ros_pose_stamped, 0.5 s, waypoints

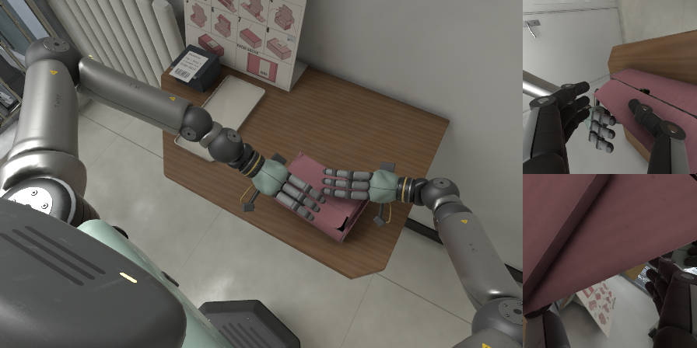R 567 54 104, -35 88 -31, -65 1 76, 110, tips 0 -66 144, 23 63 146, 0 62 147, -23 63 147. L 452 61 140, 24 -81 -54, 19 58 -79, 57, tips 0 37 145, 23 -38 146, 0 -38 147, -23 -38 147. Base. Camera 171 -116 913, 31 35 -88, 68 -73 -6
right_pose: {position: {x: 0.5669, y: 0.0539, z: 0.1036}, orientation: {x: -0.395, y: 0.706, z: 0.583, w: 0.078}}
right_gripper: {position: 0.1105}
right_thumb: {thumb_x: 0.0000, thumb_y: -0.0659, thumb_z: 0.1445}
right_index: {index_x: 0.0230, index_y: 0.0628, index_z: 0.1464}
right_middle: {middle_x: 0.0000, middle_y: 0.0623, middle_z: 0.1471}
right_ring: {ring_x: -0.0230, ring_y: 0.0626, ring_z: 0.1469}
left_pose: {position: {x: 0.4521, y: 0.0609, z: 0.1402}, orientation: {x: 0.027, y: 0.876, z: -0.456, w: 0.152}}
left_gripper: {position: 0.0574}
left_thumb: {thumb_x: 0.0000, thumb_y: 0.0371, thumb_z: 0.1446}
left_index: {index_x: 0.0230, index_y: -0.0380, index_z: 0.1464}
left_middle: {middle_x: 0.0000, middle_y: -0.0380, middle_z: 0.1468}
left_ring: {ring_x: -0.0230, ring_y: -0.0381, ring_z: 0.1465}
base: {forward: 0.0000, left: 0.0000, turn_left: 0.000}

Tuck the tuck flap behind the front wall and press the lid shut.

right_pose: {position: {x: 0.5661, y: 0.0542, z: 0.1027}, orientation: {x: -0.396, y: 0.704, z: 0.585, w: 0.078}}
right_gripper: {position: 0.1082}
right_thumb: {thumb_x: 0.0000, thumb_y: -0.0632, thumb_z: 0.1454}
right_index: {index_x: 0.0230, index_y: 0.0630, index_z: 0.1461}
right_middle: {middle_x: 0.0000, middle_y: 0.0626, middle_z: 0.1470}
right_ring: {ring_x: -0.0230, ring_y: 0.0626, ring_z: 0.1468}
left_pose: {position: {x: 0.4670, y: 0.0581, z: 0.1353}, orientation: {x: 0.033, y: 0.874, z: -0.457, w: 0.161}}
left_gripper: {position: 0.0635}
left_thumb: {thumb_x: 0.0000, thumb_y: 0.0438, thumb_z: 0.1454}
left_index: {index_x: 0.0230, index_y: -0.0387, index_z: 0.1468}
left_middle: {middle_x: 0.0000, middle_y: -0.0391, middle_z: 0.1469}
left_ring: {ring_x: -0.0230, ring_y: -0.0388, ring_z: 0.1468}
base: {forward: 0.0002, left: 0.0000, turn_left: 0.000}
